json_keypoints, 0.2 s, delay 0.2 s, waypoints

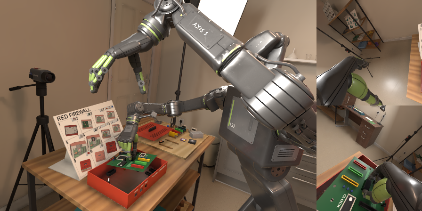R 487 -177 121, -14 15 -98, 52 85 5, 15, tips 15 26 124, 15 67 125, 7 45 63, -10 42 56, -22 41 51. L 578 120 478, 0 0 -100, -100 0 0, 96, tips 15 12 123, 21 -106 124, 4 -106 125, -13 -107 122, -28 -104 102. Base. Camera 610 605 568, -26 -93 -25, -97 24 11
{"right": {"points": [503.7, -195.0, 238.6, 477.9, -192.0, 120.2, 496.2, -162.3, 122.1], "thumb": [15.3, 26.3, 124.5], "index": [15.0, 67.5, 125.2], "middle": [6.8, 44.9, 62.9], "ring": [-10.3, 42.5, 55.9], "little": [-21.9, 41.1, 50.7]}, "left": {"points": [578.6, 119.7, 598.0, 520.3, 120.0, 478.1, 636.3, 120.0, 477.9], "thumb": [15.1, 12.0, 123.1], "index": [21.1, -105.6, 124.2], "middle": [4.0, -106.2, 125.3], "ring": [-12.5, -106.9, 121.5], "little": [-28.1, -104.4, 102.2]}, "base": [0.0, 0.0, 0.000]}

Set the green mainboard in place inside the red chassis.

{"right": {"points": [510.9, -173.1, 234.3, 491.6, -167.9, 115.5, 503.6, -151.7, 116.0], "thumb": [17.2, 47.0, 118.8], "index": [18.1, 47.6, 119.4], "middle": [6.9, 45.0, 62.8], "ring": [-10.5, 42.8, 55.8], "little": [-21.1, 40.4, 51.2]}, "left": {"points": [578.4, 119.4, 598.0, 520.3, 119.5, 478.1, 636.3, 119.6, 478.0]}, "base": [-0.1, 0.0, 0.000]}
